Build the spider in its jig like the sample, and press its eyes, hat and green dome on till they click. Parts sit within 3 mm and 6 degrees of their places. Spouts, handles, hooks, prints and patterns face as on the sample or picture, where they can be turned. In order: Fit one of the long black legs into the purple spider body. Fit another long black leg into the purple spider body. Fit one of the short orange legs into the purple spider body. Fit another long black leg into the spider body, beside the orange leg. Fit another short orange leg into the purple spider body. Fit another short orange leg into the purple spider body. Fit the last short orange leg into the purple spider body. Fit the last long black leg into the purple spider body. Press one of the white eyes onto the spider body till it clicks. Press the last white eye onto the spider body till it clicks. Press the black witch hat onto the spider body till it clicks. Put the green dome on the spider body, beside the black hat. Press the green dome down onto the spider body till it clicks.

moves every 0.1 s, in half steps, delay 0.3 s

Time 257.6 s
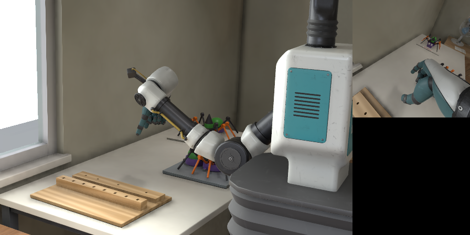C514 R476625697462592510528500596044t515506625i516588626m506543574r490540566l479539559e543622627

hold
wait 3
R499498496
hold
hold
hold
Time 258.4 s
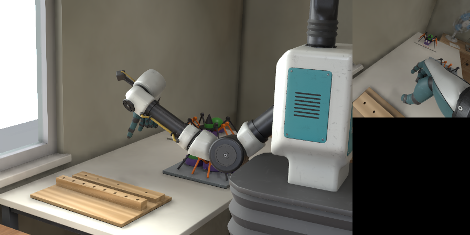C514 R472626694463592514534500594044t515506625i516588626m506543574r490540566l479539559e540620623

hold
hold
hold
hold
hold
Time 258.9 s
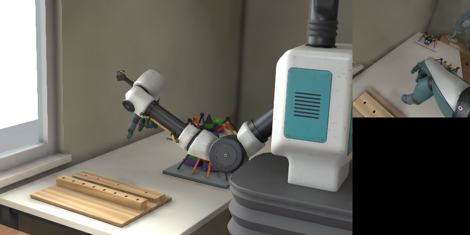C514 R472626693463592514534500594044t515506625i516588626m506543574r490540566l479539559e540620623

hold
hold
hold
hold
hold
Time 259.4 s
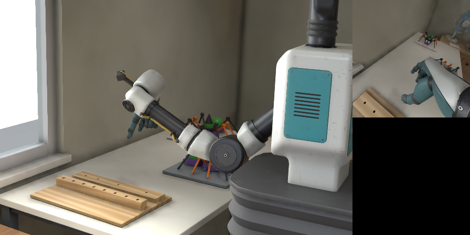C514 R472626693463592514534500594044t515506625i516588626m506543574r490540566l479539559e540620623

done
